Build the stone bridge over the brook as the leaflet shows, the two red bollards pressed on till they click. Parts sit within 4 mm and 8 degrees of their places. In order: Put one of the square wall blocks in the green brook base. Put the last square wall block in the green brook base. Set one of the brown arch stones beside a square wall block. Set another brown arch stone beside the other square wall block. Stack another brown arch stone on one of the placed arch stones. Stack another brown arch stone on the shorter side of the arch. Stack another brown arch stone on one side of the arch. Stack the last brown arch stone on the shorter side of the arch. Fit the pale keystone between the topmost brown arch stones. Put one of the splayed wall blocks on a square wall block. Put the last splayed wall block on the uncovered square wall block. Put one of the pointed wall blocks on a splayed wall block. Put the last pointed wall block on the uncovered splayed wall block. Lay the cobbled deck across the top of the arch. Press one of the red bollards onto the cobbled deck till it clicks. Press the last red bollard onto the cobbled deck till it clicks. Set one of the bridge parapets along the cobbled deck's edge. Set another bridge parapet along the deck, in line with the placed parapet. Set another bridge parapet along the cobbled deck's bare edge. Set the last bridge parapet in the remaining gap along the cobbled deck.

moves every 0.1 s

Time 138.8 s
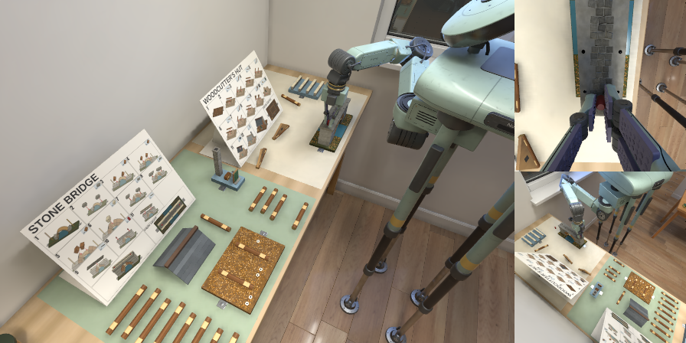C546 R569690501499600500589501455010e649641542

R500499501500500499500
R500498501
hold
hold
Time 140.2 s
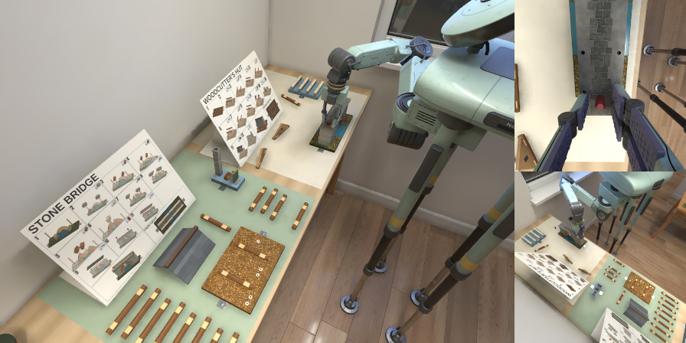C546 R570688502500600500589500455030e650641542

R514477534e530493487
R519484545500499500500e536498485
R522490551e536499483
R522493553500498500500e532496482
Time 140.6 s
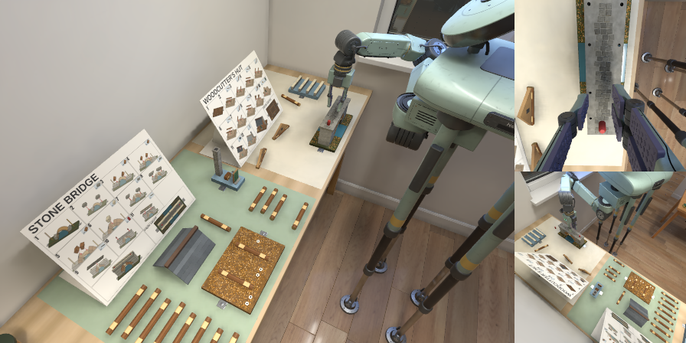C546 R577681519500600499590500456030e664641536

R522495554e528498484
R522498553501498499500e522495485
R522503554e517498488
R522506554501499500500
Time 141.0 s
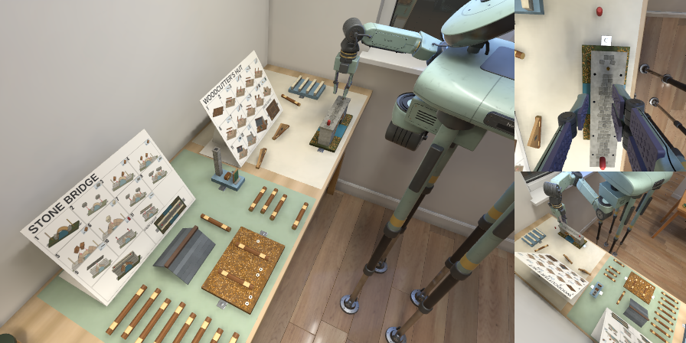C546 R586680541500600499591499458030e673639530

R521513552501499500500e511507495
R520520549501498500500e509501494
R519529544e508505496
R518536539e507517501
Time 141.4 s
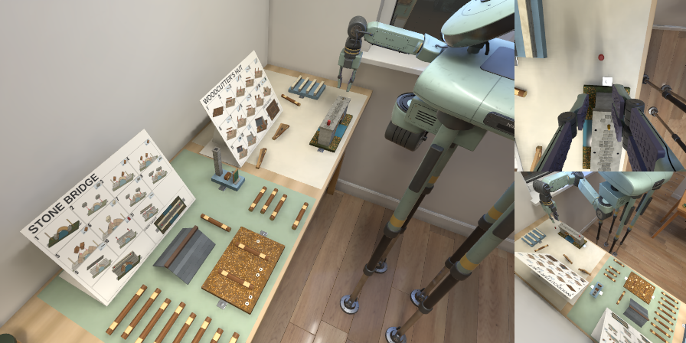C546 R595687562500600499592500460030e677642528

R514539528
R509536518
R504523508
hold
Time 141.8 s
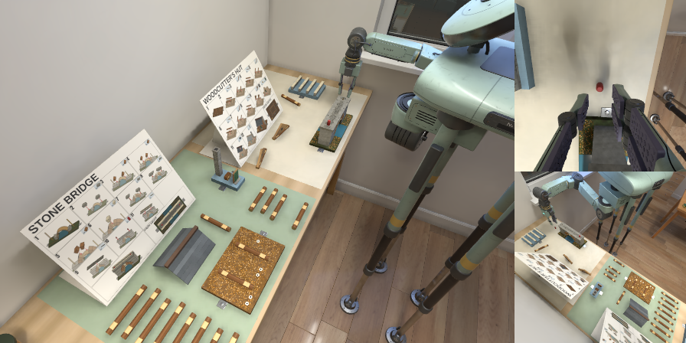C546 R599701570500600499592500460030e679649529

R499501500
hold
hold
hold
R500509499
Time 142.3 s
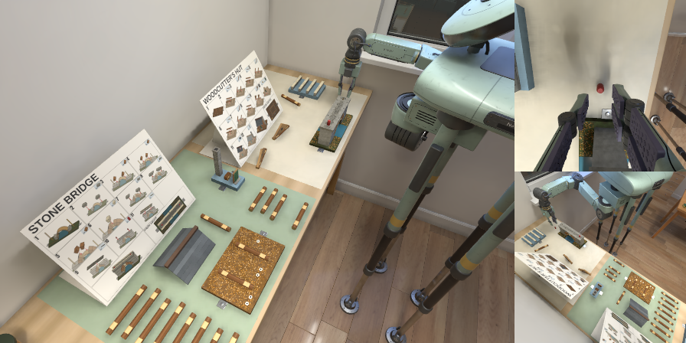C546 R599701570500600500592500460030e679650529

R500518499
R500524500
R500524500
R500522500
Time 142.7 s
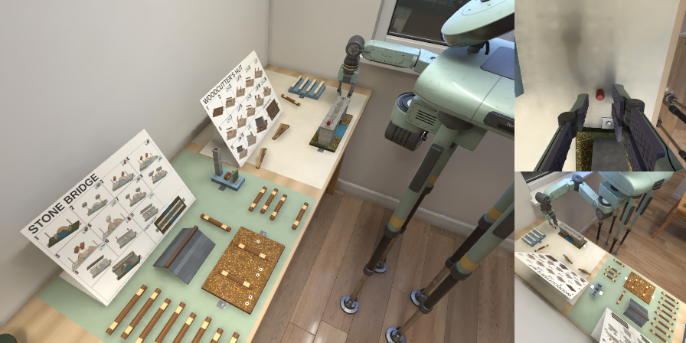C546 R599710570500600500592500460030e680653529

R499518500500499500470
R500511500
R500505500500500500500
hold
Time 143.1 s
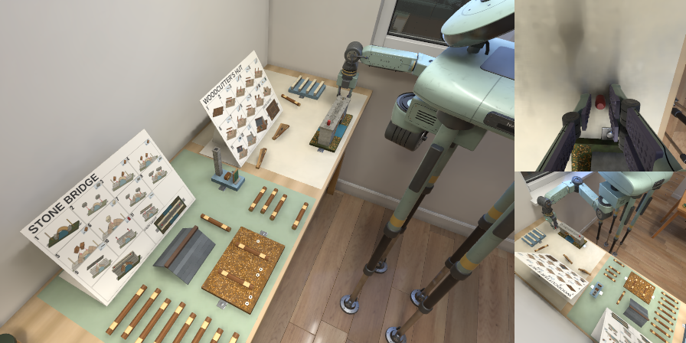C546 R599715570500600500592500460019e680656530

hold
hold
hold
hold
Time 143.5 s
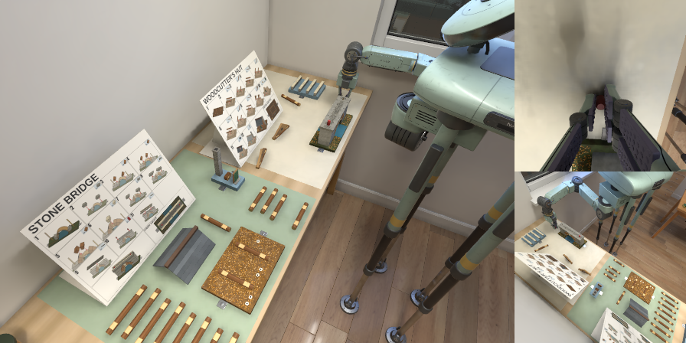C546 R599715570500600500592500460010e680656530

R500483499
R499466497
R498453492500501500500
R496449486500502500500
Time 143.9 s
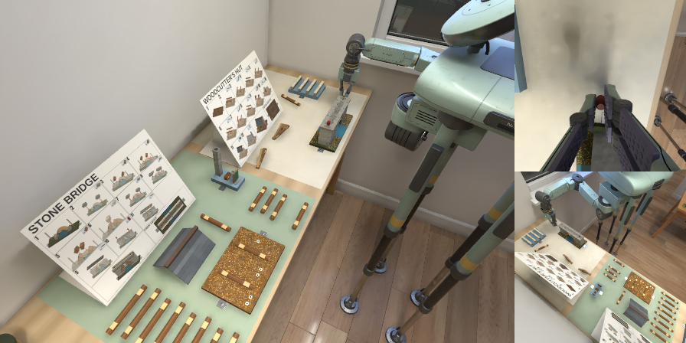C546 R599704569500600500592500460010e680650529

R493449479500502500500
R491455472499502500500e496478495
R489464464499503500500e497482495
R487474458
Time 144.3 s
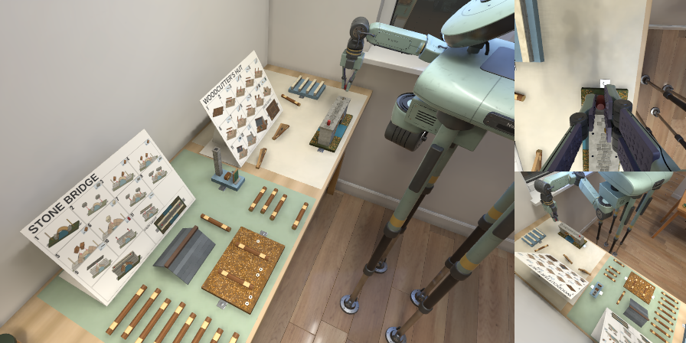C546 R595684557500600501590501457010e679640526

R488493462
R491507470499501500500
R495511484
hold
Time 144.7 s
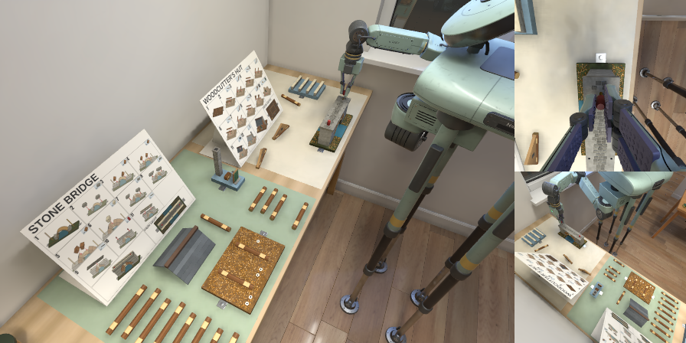C546 R591684545500600500589500455010e678637525

hold
hold
R500504501
R500507501
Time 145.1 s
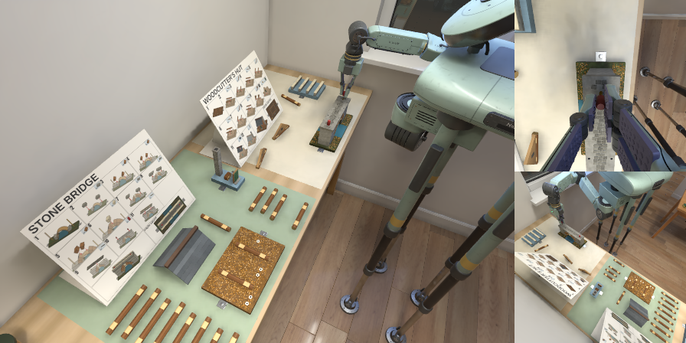C546 R591685545500600500589500455010e679638525

R500509501
R500509500
R500509500
R500509500
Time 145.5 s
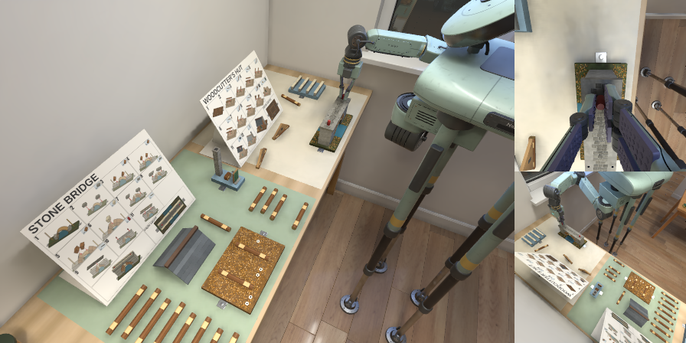C546 R591689545500600500589500455010e679639526

R500509500
R500510500
R500513500
R500516500
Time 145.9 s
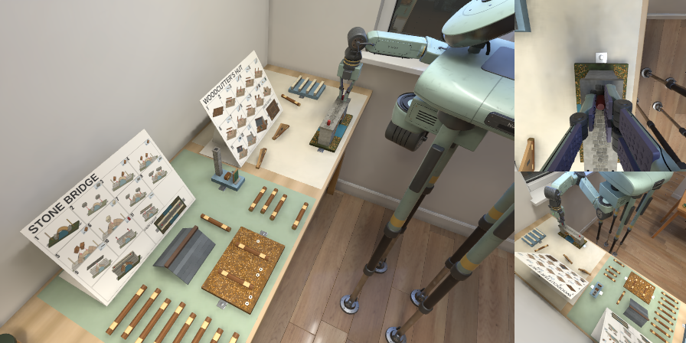C546 R591690545500600501589501455010e679640526

hold
R500515501
hold
R500515501
R500514501
R500509501
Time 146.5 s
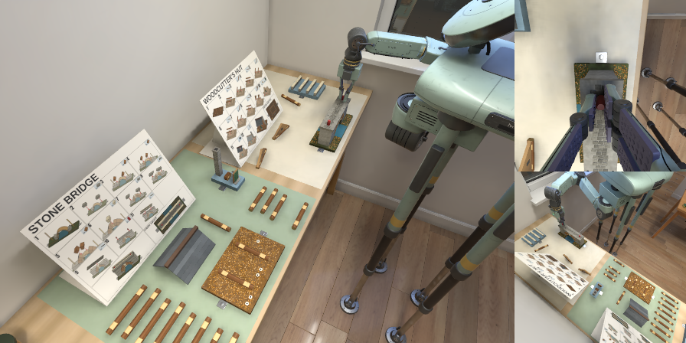C546 R591690545499600500589501455010e679640526

R500504501
R500501501
R500499501
R500498501
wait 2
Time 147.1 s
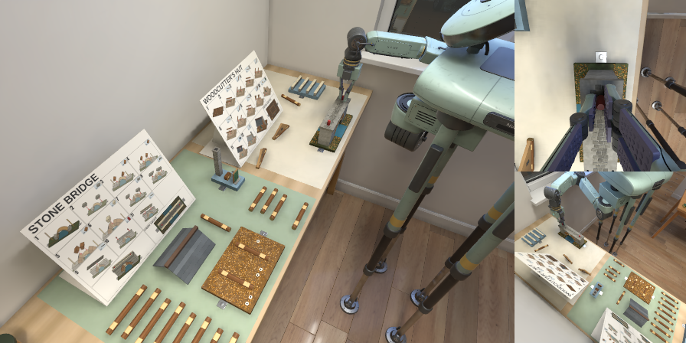C546 R591690545500600500589500455010e679640526

R500498501500500500520
hold
hold
hold
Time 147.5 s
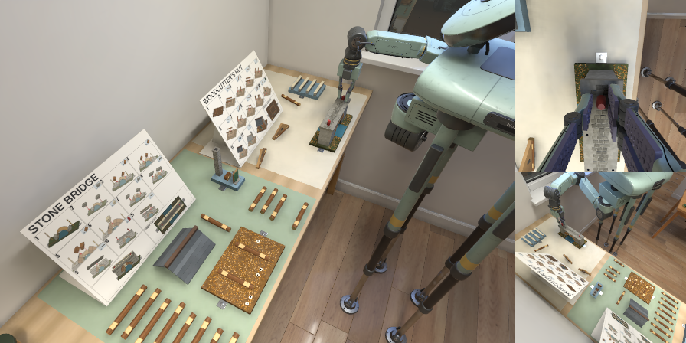C546 R591690545500600500589500455024e679640526

hold
hold
hold
hold
R498486504
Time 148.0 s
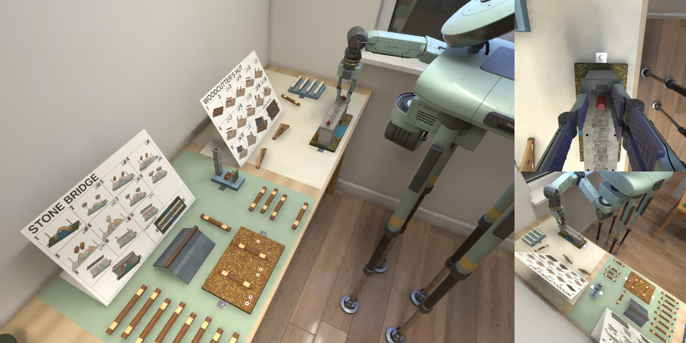C546 R591689545500600500589500455030e679640526

R495473510
R488474525
R481488539
R477502548e469504522
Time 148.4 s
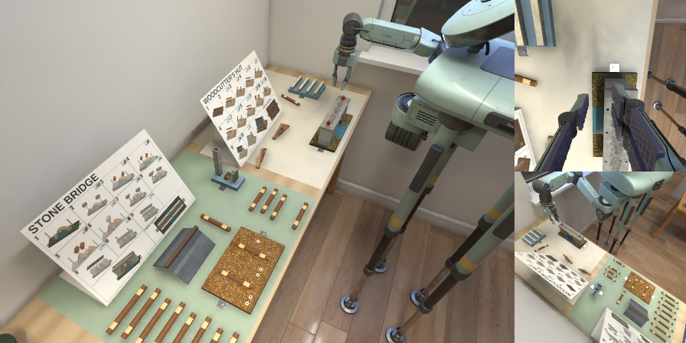C546 R586681557500600499589500455030e672636529

R477511547500500500496e469509522
R478517547e469512521
R478521547
R478523545
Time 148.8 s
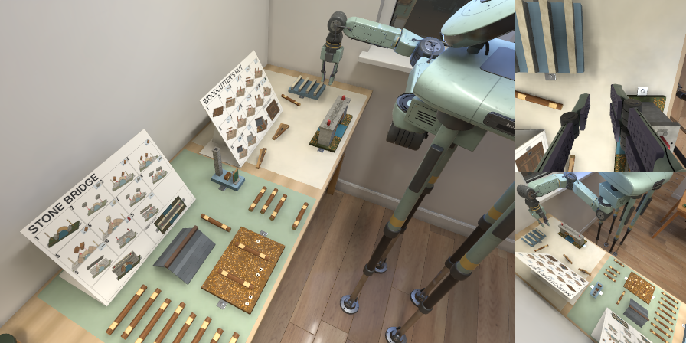C546 R577688577500600498589499455026e659640538

R478524545
R479524544502500500500
R480525543
R481525538
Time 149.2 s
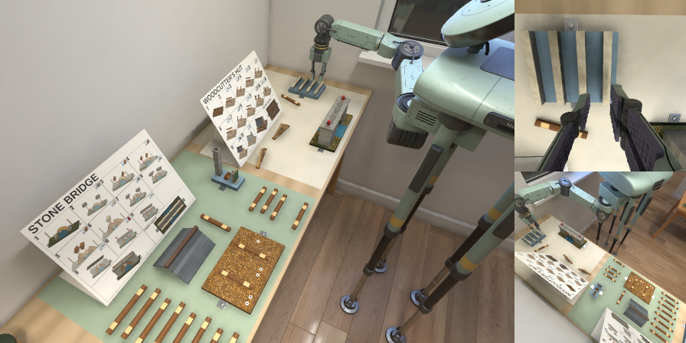C546 R568697595500600499589499455026e644646545

R485523530
R491515517
hold
R500501501
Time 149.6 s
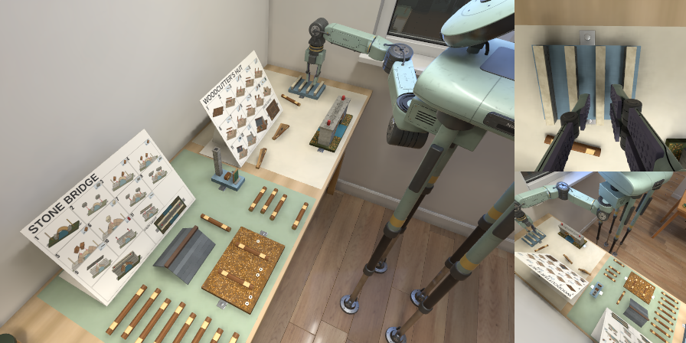C546 R565702600500600500589500455026e637650547

hold
R500502500
R500508500
R500515501
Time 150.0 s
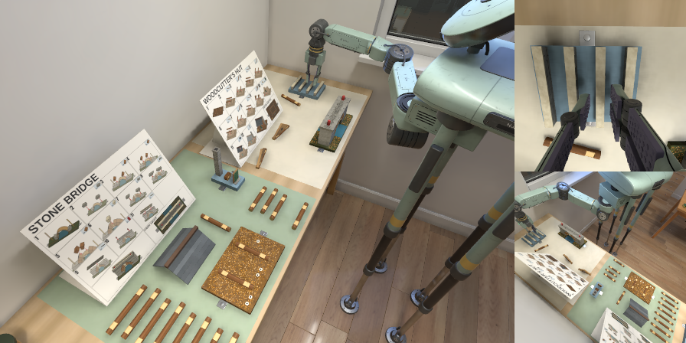C546 R565705601500600500589500455026e637650547

R500519501
R501517500500500500474
R501511500
hold
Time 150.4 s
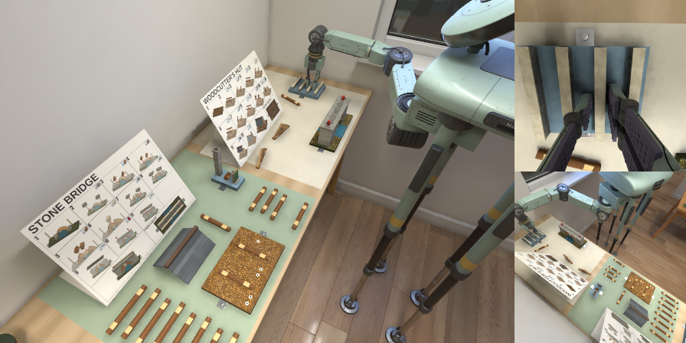C546 R565710601500600500589500455017e638653547

R500501500
hold
hold
hold
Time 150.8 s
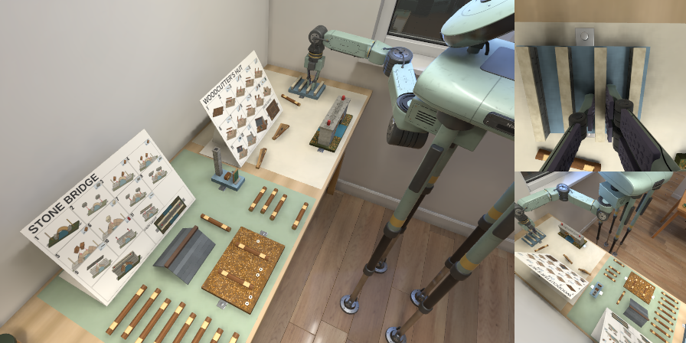C546 R565710601500600500589500455012e638653547

hold
R501484496
R502468490
R507459475
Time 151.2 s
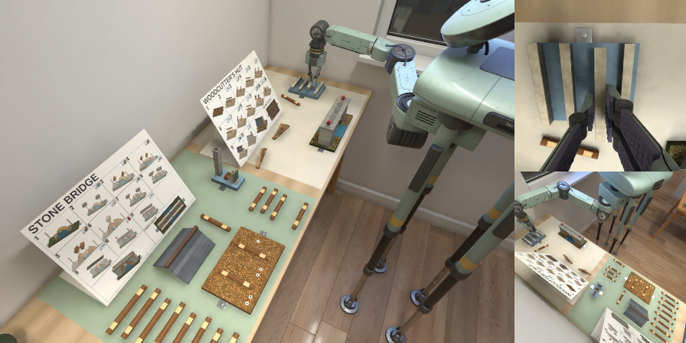C546 R566702598500600500589500455012e639650547

R510464462
R513470454
R514473449e532486487
R515478447
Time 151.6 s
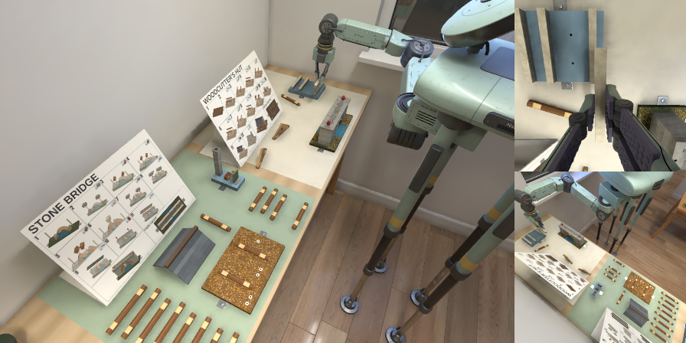C546 R571690579500600501589501455012e651642542

R515481446
R515483445
R515485445
R515488444
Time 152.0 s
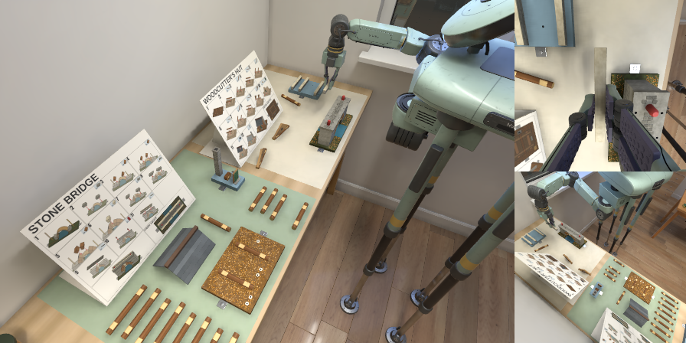C546 R577683557500600501589501455012e663637535

R515492444
R513500452
R509507465
R505507480
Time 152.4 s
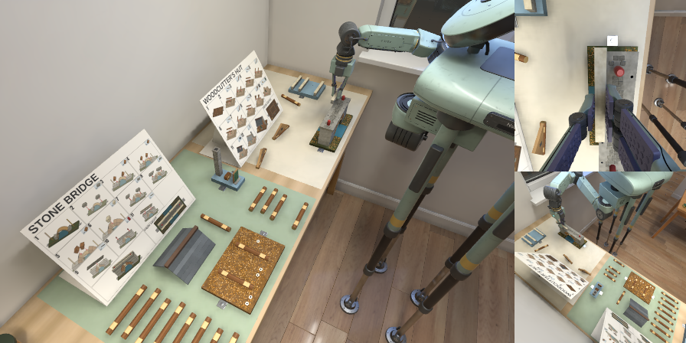C546 R582684539500600501589500455012e671634529

hold
hold
hold
R500505500
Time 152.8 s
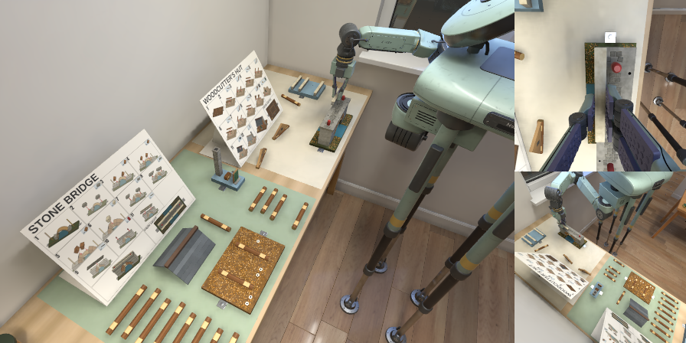C546 R582684538500600500589500455012e671634529

R500509500
R500510501
R500509501e501508503
R500509500
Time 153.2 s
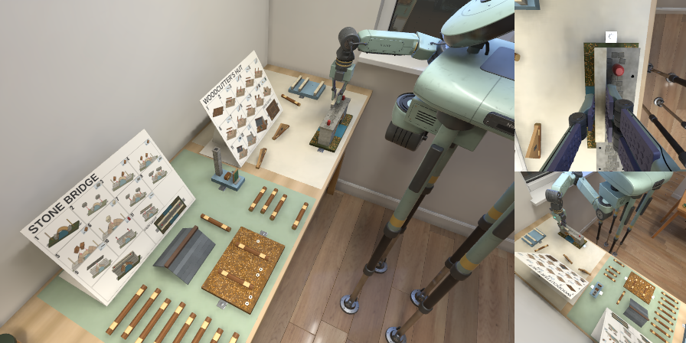C546 R582688539500600500589500455012e672636530

R500509500
R500506500
hold
hold
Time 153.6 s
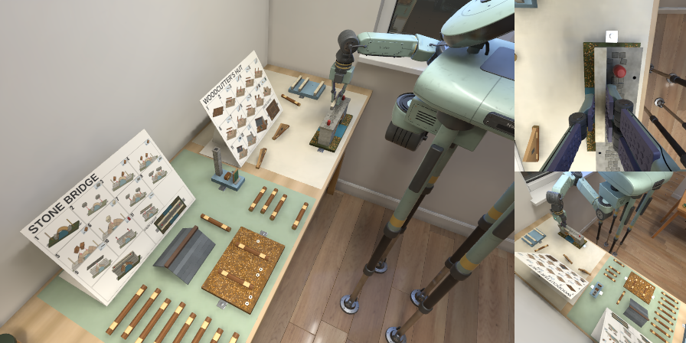C546 R582690539500600500589500455012e672638530

R500500500500500500514
hold
hold
hold
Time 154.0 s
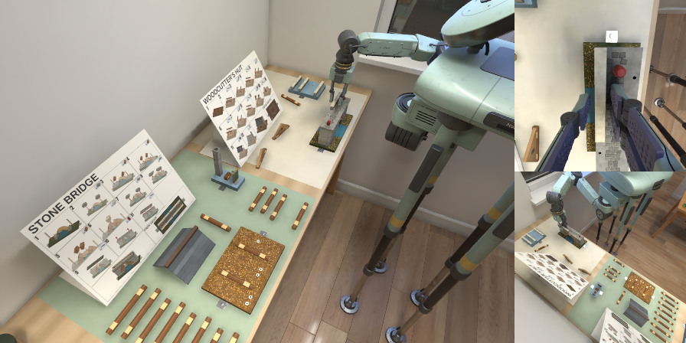C546 R582690539500600500589500455026e672638530

hold
hold
R499486504
R496474511
R490475525
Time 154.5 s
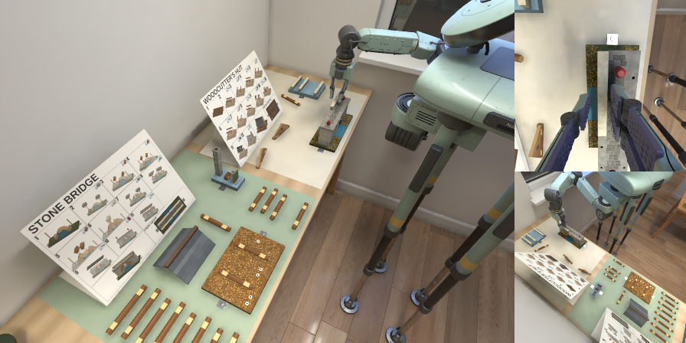C546 R582684541500600500589500455026e671635530

R484486539
R481498547
R480506549
R481512549
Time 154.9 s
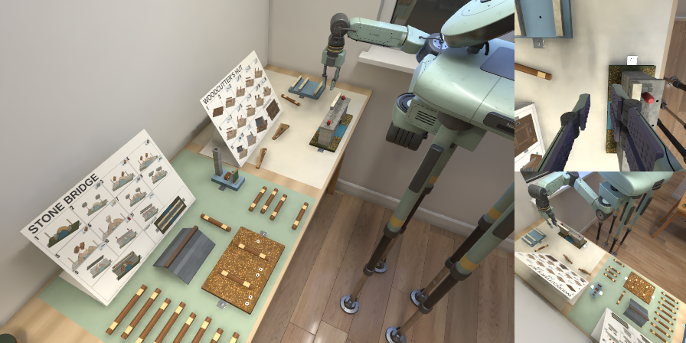C546 R575682558500600499589499455026e661635535

R481516549
R481518547
R481519546
R482520546
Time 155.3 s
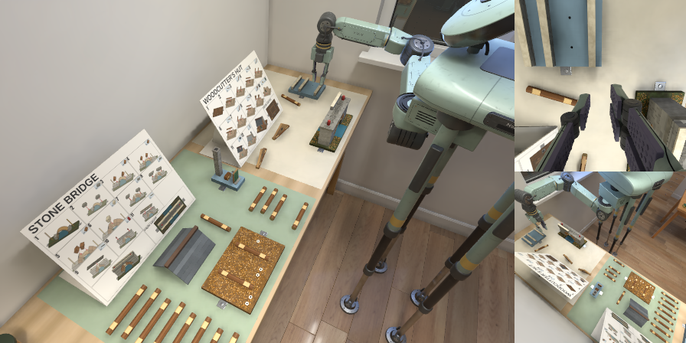C546 R567689578500600499589499455026e648640542

R482521547
R481521547
R482522544501501501500
R484522540
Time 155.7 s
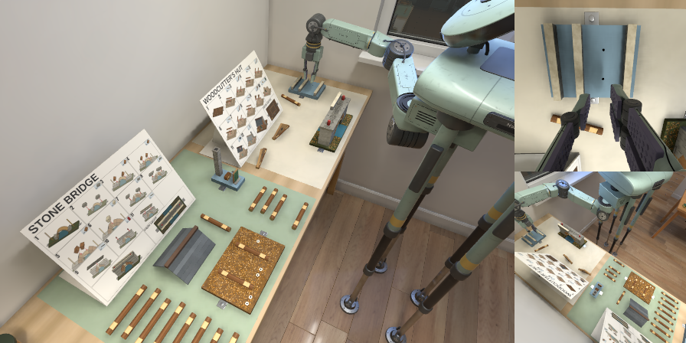C546 R559697597500600499589499455026e633646546

R488520531
R493512518
R497506507
hold
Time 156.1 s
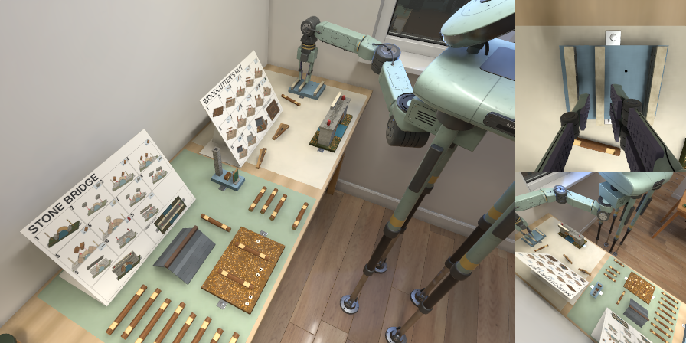C546 R556703605500600499589500454026e625650548

hold
R500508501
R500516501501499500500
R500520500
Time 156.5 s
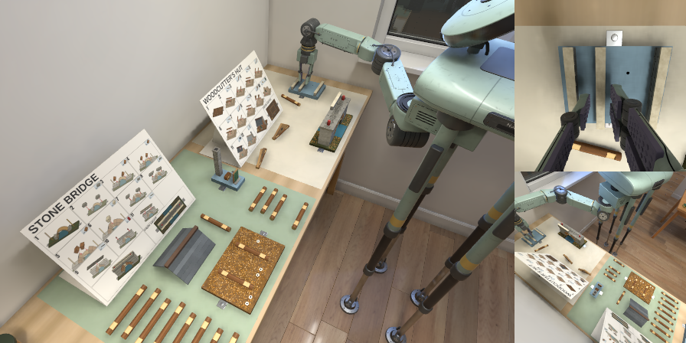C546 R556706605500600500589500455026e626651548

R500516500500500500474
R500510500
R500505500
hold
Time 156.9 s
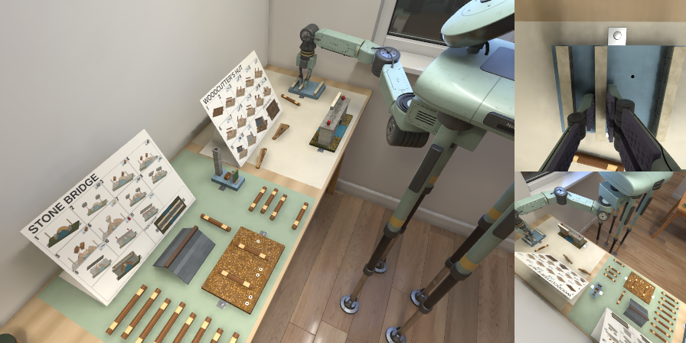C546 R556710605500600500589500455012e627654548

hold
R501484497
R502468491
R503460475
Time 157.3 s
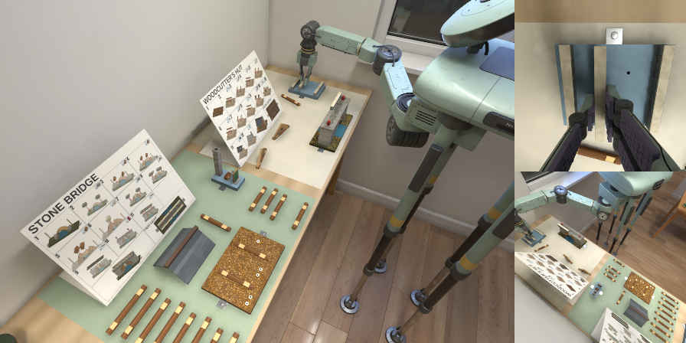C546 R556707605500600500589500455012e628650548

R505463461e525480494
R506469454e526483494
R506472450
R506474448
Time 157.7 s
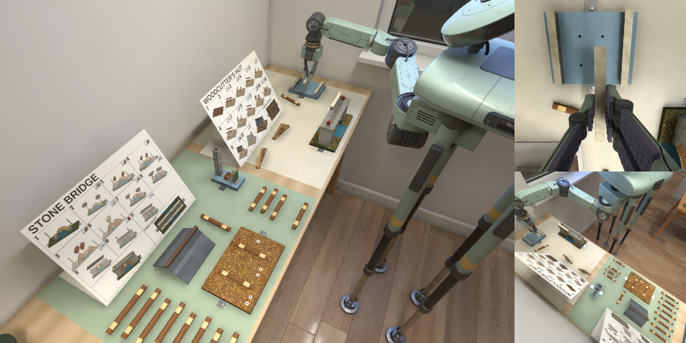C546 R559691586499600501589501455012e639642545

R507477447
R507479445
R507481444
R507482445
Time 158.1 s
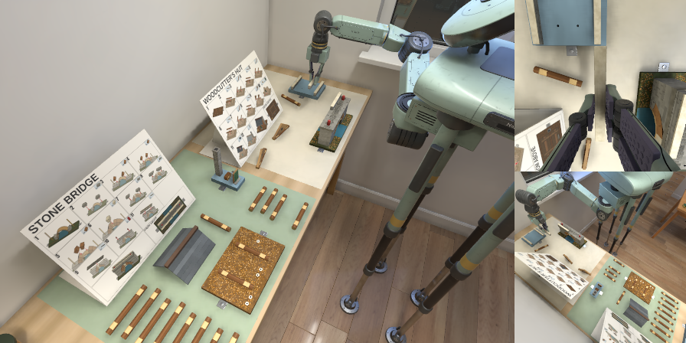C546 R561682564499600501589501455012e648635540

R507484445
R507487443
R507489442e510490492
R507492442e507494494
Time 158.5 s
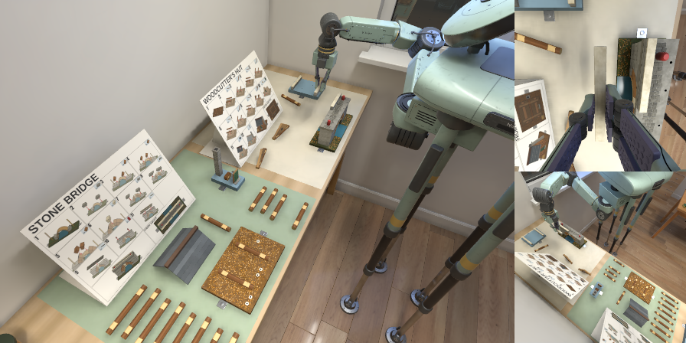C546 R564676541499600501589501455012e654630536

R507496443e502506502
R507504443e500508504
R506511446e498503502
R505520457e498501501
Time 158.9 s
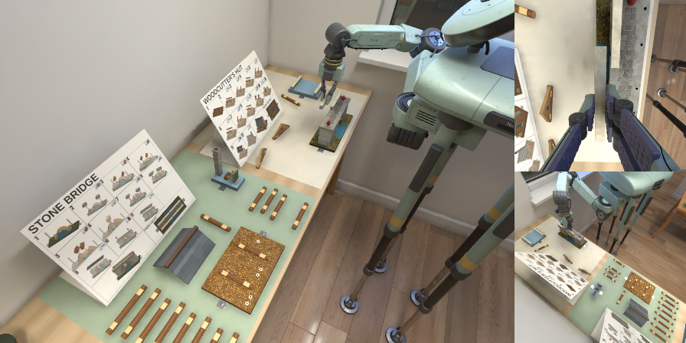C546 R567677518500600501589501455012e655630536

R503524471e498505503
R501518486e499505503
hold
hold
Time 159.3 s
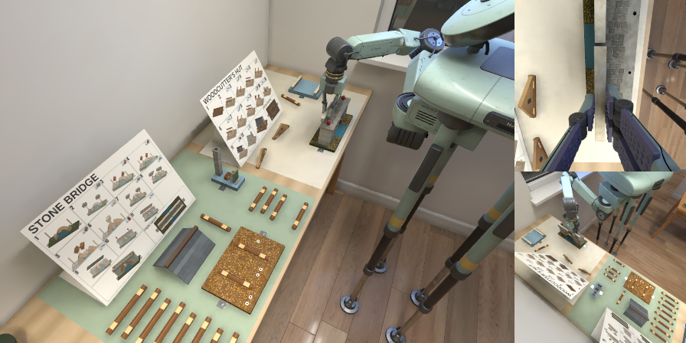C546 R568684510500600500589500455012e654631536

hold
R500504501
R500508501
R500510500
